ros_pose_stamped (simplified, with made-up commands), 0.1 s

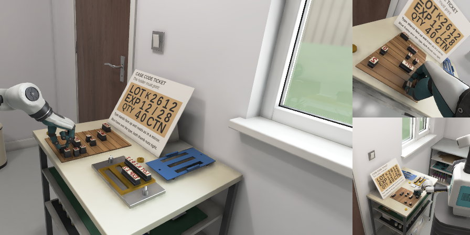R 333 -397 36, 1 -1 -100, 94 -35 1, 4, tips 15 33 124, 16 60 125, 7 44 70, -10 40 62, -21 39 56. Base. Camera -184 -1095 458, 85 42 -33, 48 -87 11
pose: {position: {x: 0.3326, y: -0.3968, z: 0.0363}, orientation: {x: 0.821, y: 0.571, z: 0.001, w: 0.004}}
gripper: {position: 0.0038}
thumb: {thumb_x: 0.0153, thumb_y: 0.0330, thumb_z: 0.1239}
index: {index_x: 0.0155, index_y: 0.0598, index_z: 0.1255}
middle: {middle_x: 0.0067, middle_y: 0.0439, middle_z: 0.0700}
ring: {ring_x: -0.0096, ring_y: 0.0402, ring_z: 0.0620}
little: {little_x: -0.0206, little_y: 0.0393, little_z: 0.0563}
base: {forward: 0.0000, left: 0.0000, turn_left: 0.000}

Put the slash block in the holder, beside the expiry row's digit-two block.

pose: {position: {x: 0.3326, y: -0.3968, z: 0.0435}, orientation: {x: 0.821, y: 0.571, z: 0.000, w: 0.003}}
gripper: {position: 0.0000}
thumb: {thumb_x: 0.0162, thumb_y: 0.0458, thumb_z: 0.1202}
index: {index_x: 0.0175, index_y: 0.0457, index_z: 0.1207}
middle: {middle_x: 0.0067, middle_y: 0.0439, middle_z: 0.0670}
ring: {ring_x: -0.0096, ring_y: 0.0402, ring_z: 0.0590}
little: {little_x: -0.0204, little_y: 0.0393, little_z: 0.0549}
base: {forward: -0.0001, left: 0.0000, turn_left: 0.000}
